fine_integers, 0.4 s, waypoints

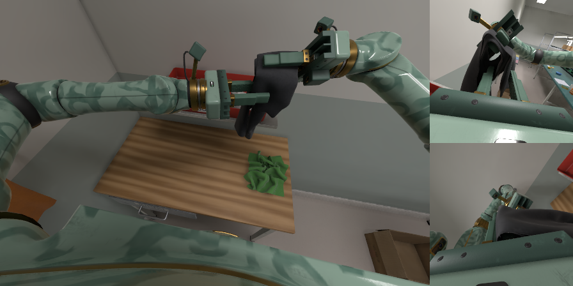R 424 -25 1385, -27 96 -1, 56 15 -81, 5. L 405 -25 1330, 25 -97 0, -97 -25 1, 30. Base. Head 11 54. Camera 92 14 1555, 57 12 -81, 20 -98 0
42353,-2519,138471,-14336,-6827,-2741,507,40483,-2474,132961,13960,-10692,13929,3037,0,0,0,1994,9487

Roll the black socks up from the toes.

42196,-2459,138818,-14275,-6726,-2685,2007,40517,-2490,132822,13998,-10706,13896,3049,-6,0,0,1993,9484
